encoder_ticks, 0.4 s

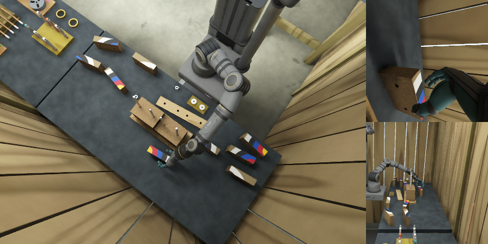R joints 110 -58 119 88 1 30 16, 582 128 105, 9 -63 -77, 99 13 1, 54, tips 13 6 104, 18 73 105, 3 73 105. Torso joints 495. Base. Camera 574 231 1296, -16 -11 -98, -60 80 0
3301,1383,3398,3047,2058,2390,2226,54,13,6,104,18,73,105,3,73,105,495,0,0,2048

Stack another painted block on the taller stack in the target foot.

3310,1360,3408,3047,2064,2377,2233,43,13,12,104,18,67,105,3,68,105,495,0,0,2048
